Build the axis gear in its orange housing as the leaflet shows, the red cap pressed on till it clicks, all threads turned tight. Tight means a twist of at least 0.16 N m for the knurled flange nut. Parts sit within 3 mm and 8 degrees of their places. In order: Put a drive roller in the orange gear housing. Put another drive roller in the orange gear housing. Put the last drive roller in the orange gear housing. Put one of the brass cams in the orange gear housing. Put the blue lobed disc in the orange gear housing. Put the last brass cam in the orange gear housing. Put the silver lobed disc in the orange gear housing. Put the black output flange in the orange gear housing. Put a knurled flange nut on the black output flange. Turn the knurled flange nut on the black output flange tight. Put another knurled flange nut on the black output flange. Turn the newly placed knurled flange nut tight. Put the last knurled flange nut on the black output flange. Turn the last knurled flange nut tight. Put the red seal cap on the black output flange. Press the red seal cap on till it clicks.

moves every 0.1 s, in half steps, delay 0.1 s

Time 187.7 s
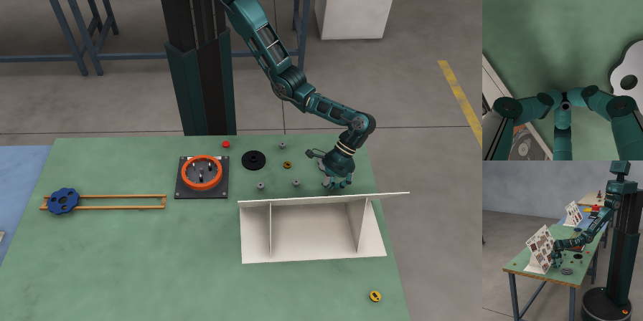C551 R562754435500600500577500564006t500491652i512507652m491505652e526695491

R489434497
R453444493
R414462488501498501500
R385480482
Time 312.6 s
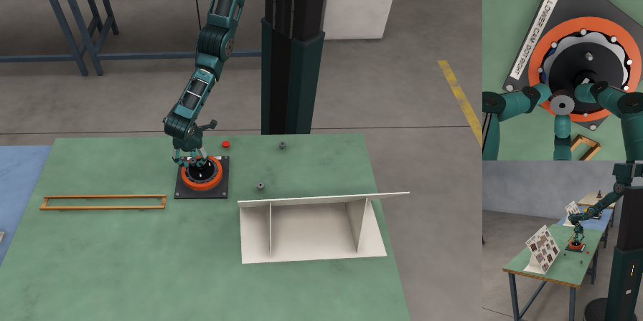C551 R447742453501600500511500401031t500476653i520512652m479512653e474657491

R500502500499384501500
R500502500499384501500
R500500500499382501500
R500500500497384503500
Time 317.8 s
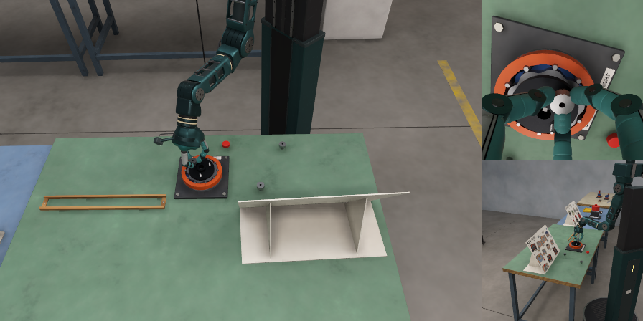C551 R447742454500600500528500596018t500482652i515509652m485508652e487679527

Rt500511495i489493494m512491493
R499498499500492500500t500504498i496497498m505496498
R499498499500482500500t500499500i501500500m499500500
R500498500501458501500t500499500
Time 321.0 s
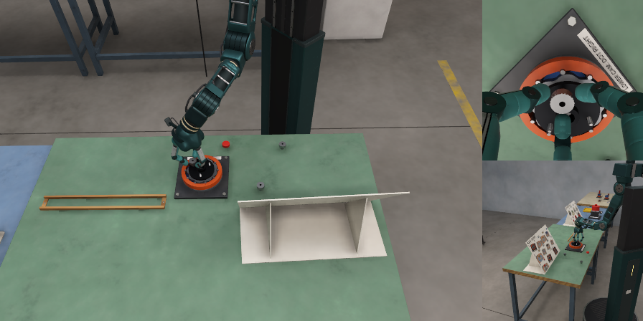C551 R447742453500600500595500531031t500476653i521512652m479512652e488677520

hold
R500500500500502500500t500503500i498499500m501499500
R501500501500504500500t500506500i496498500m503498500
R500500500500508500500
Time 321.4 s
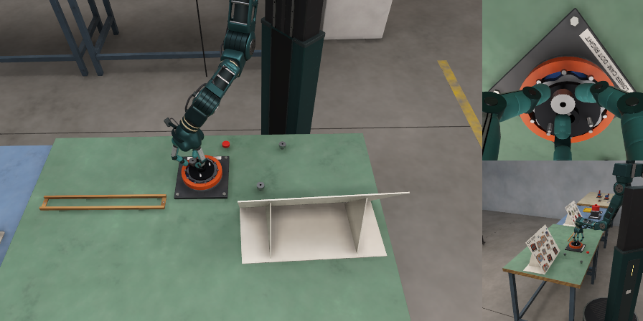C551 R447742453500600500595500531030t500477653i520512652m479512652e488678520

R500500500500510500500t500506500i496498500m503498500
R500500500501516499500t500500499i496498500m504498500
R500500500501526499500i496498500
R501500501500546500500i500500499m504498500
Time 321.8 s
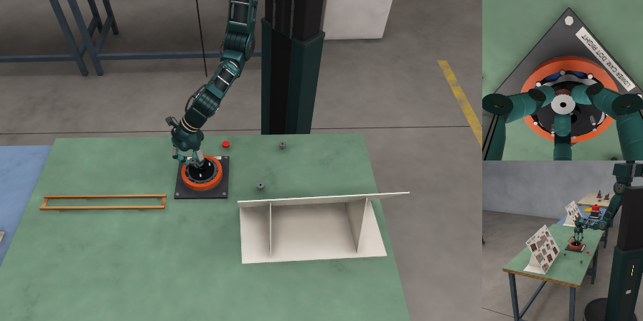C551 R447742453500600500598500521022t500481653i517510653m483510652e488677519

R501500501500564500500t500504499i497498498m502499499
R501500499500586500500t500510497i491495495m508495496
R500500497500604500500t500515494i485491492m513492492
R500500497501614499500t500515493i484491491m515491491
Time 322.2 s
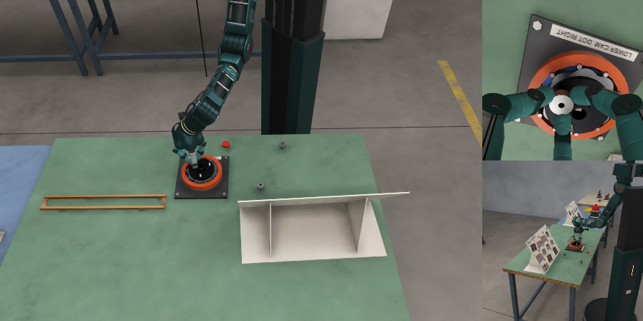C551 R448742454500600499595500467019t500482652i515509652m484509652e486674511

R499500499501614499500i485491492
R499498499501614499500
R499498499501614499500t500513494
R499498499501614499500i486491492m514491492
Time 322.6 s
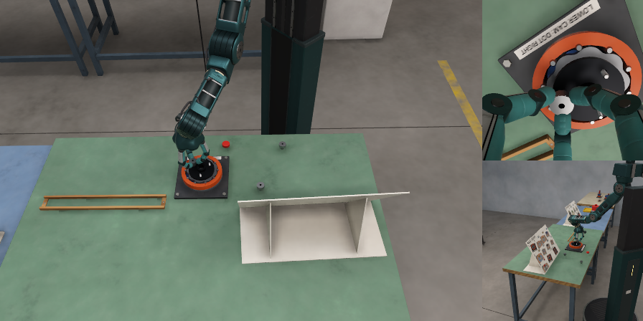C551 R448742453500600500537500407018t500482652i515508651m485509652e479664497

R499498499500614500500
R497498500499614499500
R499498501499614499500
R499498501499616499500
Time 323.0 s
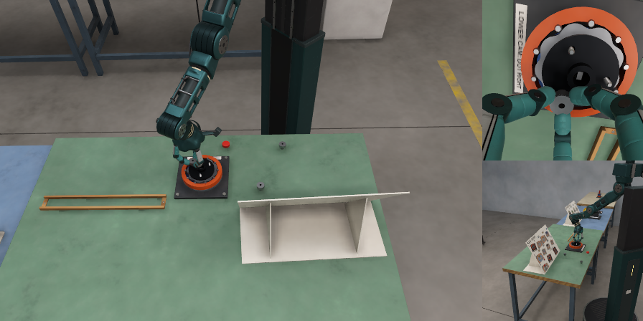C551 R447742453499600500455500411018t500482652i515508652m485509652e468653488

R499498501499616499500
R499498501499614499500
R499498501499612499500
R500498503496594499500
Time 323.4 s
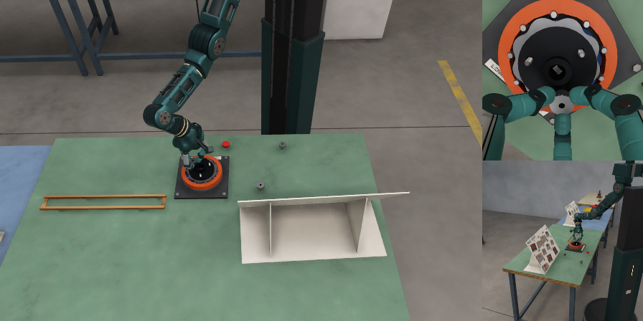C551 R447742453499600501403500475018t500482652i515508652m485509652e465659497

R501498501496570499500
R501498501497538500500i486491492m514490491
R501498501499514499500i486491492m514490491
Ri486491492m514490492
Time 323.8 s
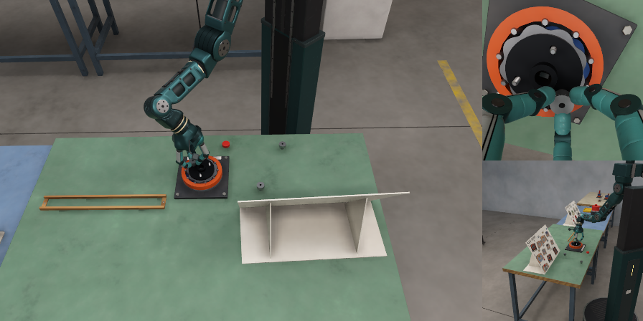C551 R447742453500600501402500517018t500482652i515509652m485509652e468667506

Ri486490492m514490492
R501498501499500501500t500516492i483489490m517488489
Rt500524487i473483481m527483480
R501498501499502501500t500526485i471482479m529482478
R501498501499516501500i471482478m529482478
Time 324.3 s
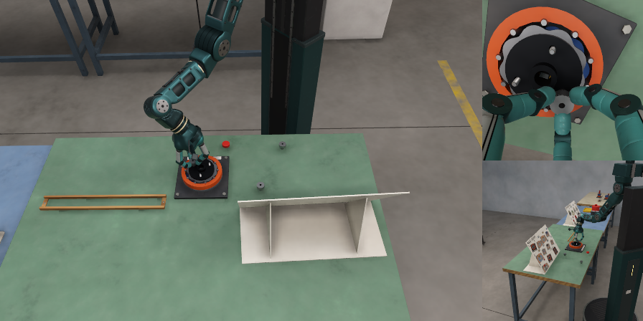C551 R447742453500600501402500518018t500483652i515508652m485509652e468667507

R501498501500532500500i471482478m529482477
R501498501499550499500i472482478m529482477
R500498503497566500500i472482478m529482477
R501498501499574501500i472482478m529482477
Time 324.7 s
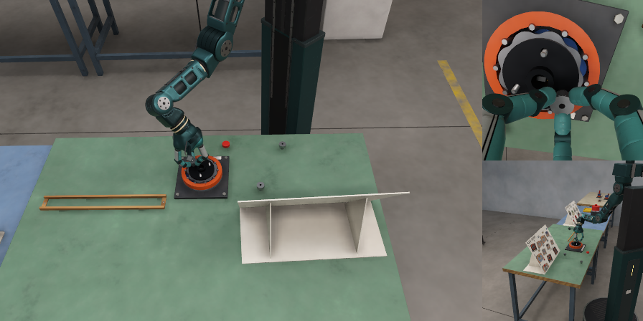C551 R447742453501600501408500539017t500484652i514508651m485509651e471669510

R501498501499572501500i472482478m529482477
R501498501499560501500i472482478m529482477
R503496500499544501500i472482479m528482478
R501496499499524501500i472482479m528482479
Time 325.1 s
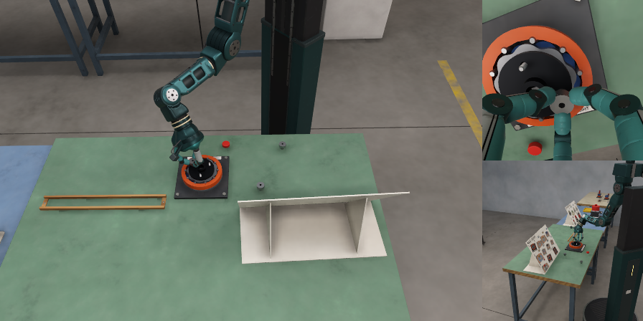C551 R447742454501600501438500579017t500483652i514508651m486508651e476675518

Ri472482479m527483479
Ri472482479m527483479
Ri472482479m527483479
R501498499499504501500i472482479m527482479
R501498499499514501500i472482479m527482479
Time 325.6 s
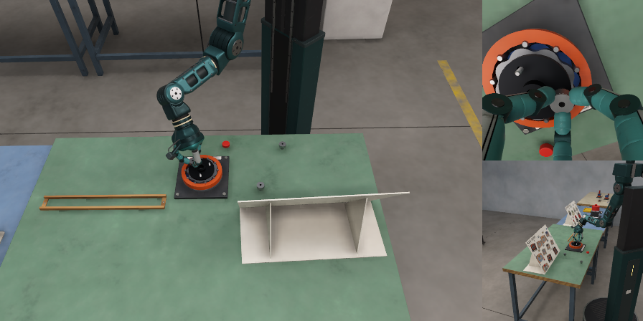C551 R447742454501600501446500584017t500483652i514508651m486508651e478676520

R501498499499524501500i472481479m527482479
R500498497499538501500i472481479m527482479
R500498497499546501500i472481479m526482480
R500496497499542501500i473481479m526482479
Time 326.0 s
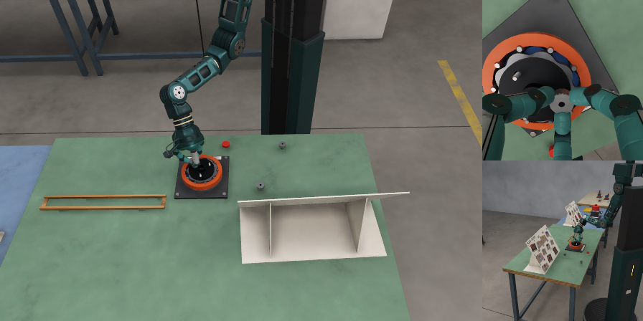C551 R447742454500600501460499592017t500482652i514508651m486508651e480677522

R500496497499532501500i473481479m526482479
R499498496499520501500i471480478m526482480
Ri471480478m526483480
R497498500i470479477m526483480
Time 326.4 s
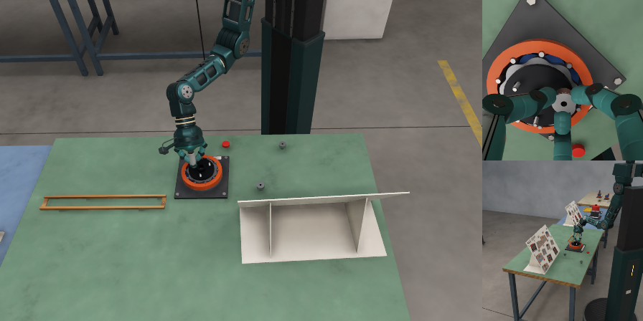C551 R448742453500600500482500598016t500484652i516509652m487508650e483678524

Ri470479477m525483480
R497498500500502500500i470479477m525483480
R497498500500512500500i470479477m526483480
R497498500500524500500i470479477m525483481
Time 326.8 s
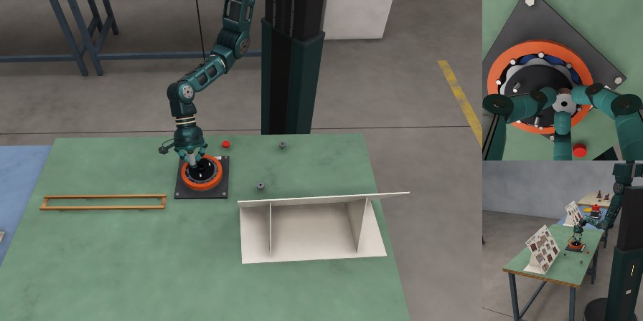C551 R448742453500600500484500599016t500484652i516509652m487508650e483678524

R496498501500536500500i470479477m526483481
R496498501500546500500i470479477m526483481
R497498503499544501500i470479476m526484480
R499500504499532501500i469479476m528483479
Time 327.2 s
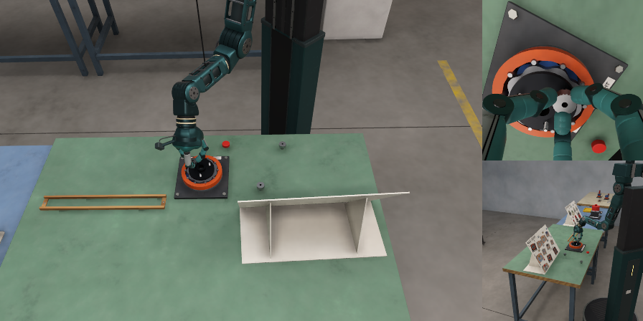C551 R447742453500600500511500599017t500485651i515509652m485509652e485679525

R503500503500518500500i471480477m529482478
Rt500522486i472480477m530481477
Ri473481478m530481477
Ri472481478m530481477
Rt500517491i478485485m524485485
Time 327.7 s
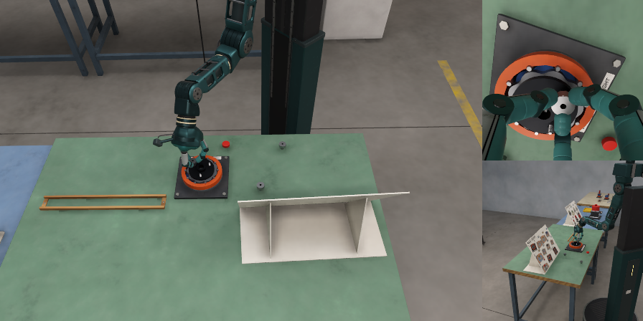C551 R447742453500600500521500598017t500485651i514508652m483510652e486679526

Rt500506497i492494496m509495496
Rt500499500i501500500m500500501
Rt500499500m499500500
Rt500498500i501501500m499501500
Rt500498499i501500499m498501499
Rt500497499i502501499m497502499
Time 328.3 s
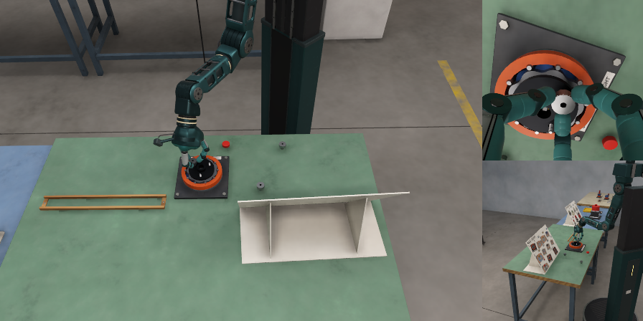C551 R447742453500600500522500598022t500482652i517510653m482511652e486679526

R501500501t500497500i502501499m498501500
Rt500498500
hold
Rt500498500i501501500
Rt500498501
Rt500498501
Rt500498501i501501500
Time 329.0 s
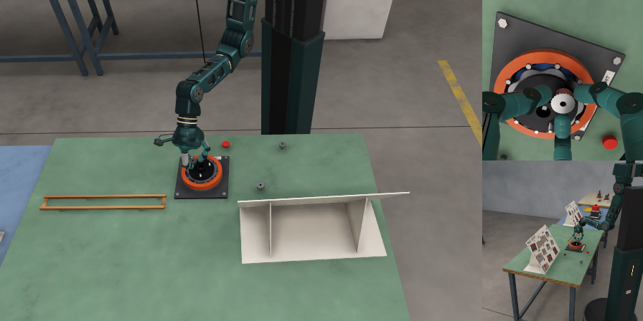C551 R447742453500600500522500598030t500477652i520511652m480512652e486679526

Ri501501501
R500496500t500496500i504502500m497502500
R503476500500498500500t500494500i506503500m494503500
R513456499500492500500i505503500
R551456494500468500500
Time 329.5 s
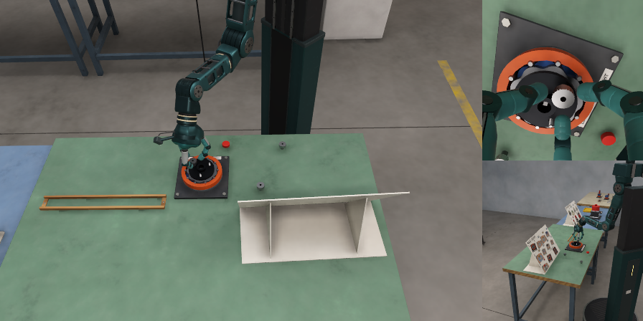C551 R448738453500600500521500598038t500472652i524514652m476514652e486679527

R590466488501442499500
R612478492501428499500
R616488497500424500500
R616496505499424499500
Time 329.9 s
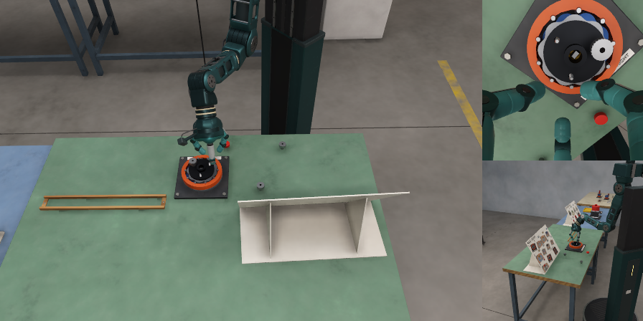C551 R467732452499600500478500598043t500471652i526515652m474515652e490680528

R613498514500424497500
R609502524501422499500
R603504532501422499500
R598508541500422497500
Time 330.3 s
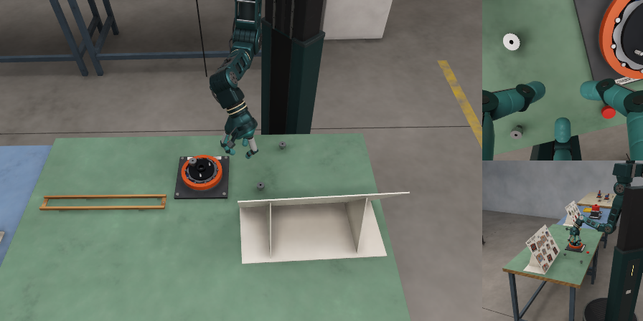C551 R491732456499600500428499570043t500471652i526515652m474515652e494681531

R594512548500424497500
R585516553501424499500
R577520559501422499500
R567522563501422499500
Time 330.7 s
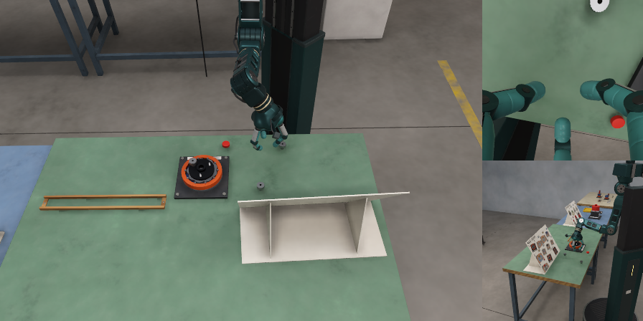C551 R510734466499600499402499519043t500471652i526515652m474515652e497681535

R560526565503426497500
R547534558503434497500
R534540545501446499500
R518542527501468499500
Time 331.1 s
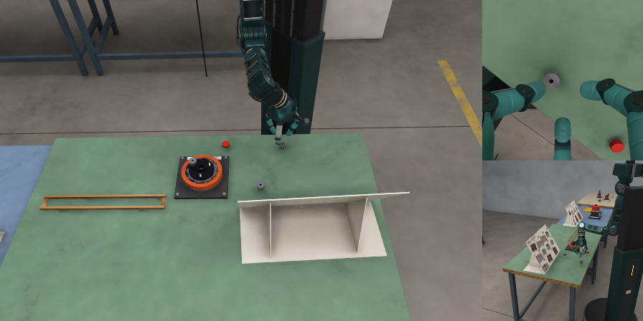C551 R522741479500600500406500467043t500471652i526515652m474515652e499682539

R507536510501488499500
R501520501
R500506500500500500500
hold
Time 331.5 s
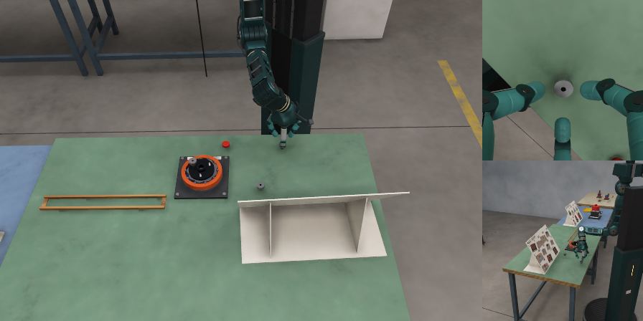C551 R524747482500600500409500458043t500471652i526515652m474515652e499682539

hold
R500514500
R500530500
R499534499
R500532497
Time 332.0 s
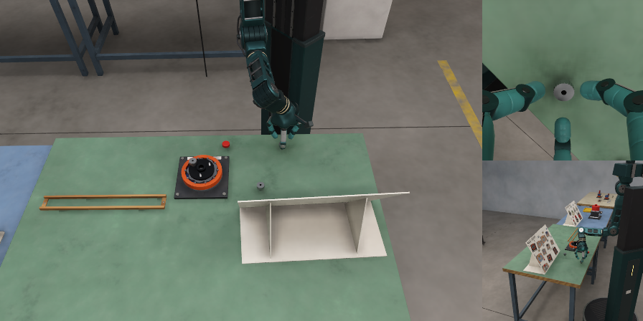C551 R524750482500600500409500458043t500471652i526515652m474515652e499682539

R501526499
R500520500
R499512501
hold
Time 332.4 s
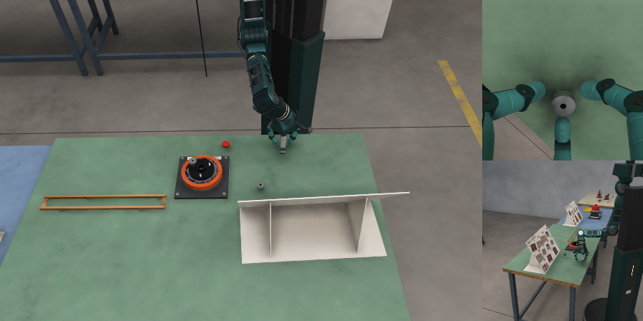C551 R524756482500600500409500458043t500471652i526515652m474515652e499682537

R500500500
hold
Rt500502500i498499500m502499500
Rt500504500i496498500m504498500
hold
Rt500504500i496498500m504498500
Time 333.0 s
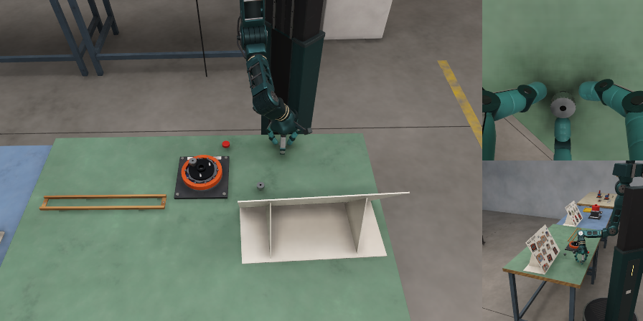C551 R524756482500600500409500458038t500473652i524514652m476514652e499682537

Rt500504500i496498500m504498500
Rt500504500i496498500m504498500
Rt500504500i496498500m504498500
Rt500504500i496498500m504498500
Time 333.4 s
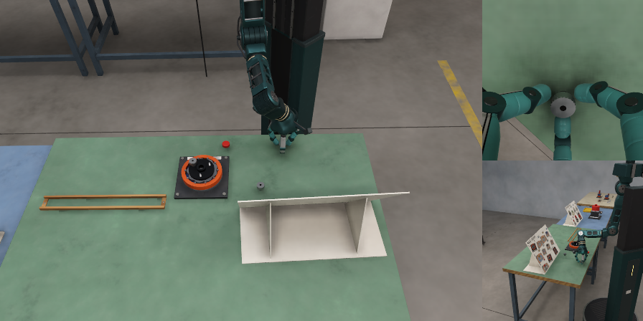C551 R524756482500600500409500458028t500478652i520511652m480511652e499682537

Rt500504500i496498500m504498500
Rt500504500i496498500m504498500
Rt500499500i496498500m504498500
Rt500501500i497499499m502499499
Rt500505498i494496497m506496497
Rt500509496i490494494m510494494
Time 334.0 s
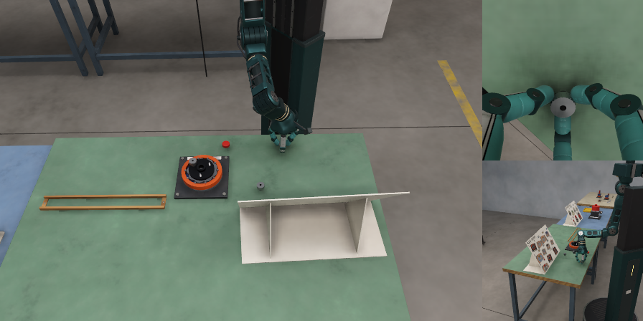C551 R524756482500600500409500458021t500480653i516509653m484509653e499682537

hold
hold
hold
R500478500i490494495
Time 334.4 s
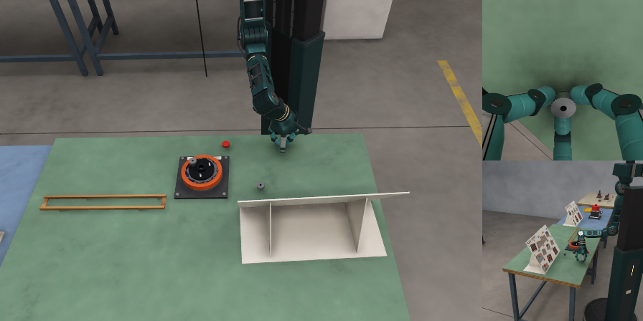C551 R524756482500600500409500458019t500482652i516509652m485509652e499682537

R500456500
R500444500
R497438497500496500500
R484442487493476501500
